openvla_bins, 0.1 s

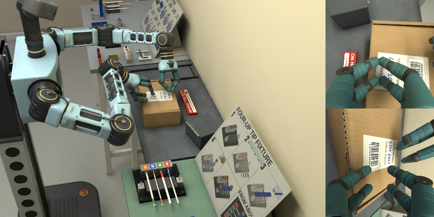R -65 -65 1733, 70 45 56, 69 -64 -34, 26, tips 19 -21 131, 19 21 131, -19 21 131, -19 -21 131. L 33 -88 1780, 9 99 14, -98 11 -16, 0, tips 19 5 131, 19 -8 130, -19 -8 129, -19 6 129. Base. Camera 1157, 2 -78 -62

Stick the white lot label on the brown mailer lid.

132 135 113 131 121 133 90 128 128 128 128 128 128 128 128 128 128 128 128 125 132 130 128 128 128 1 128 128 128 128 128 128 128 128 128 128 128 128 128 128 128
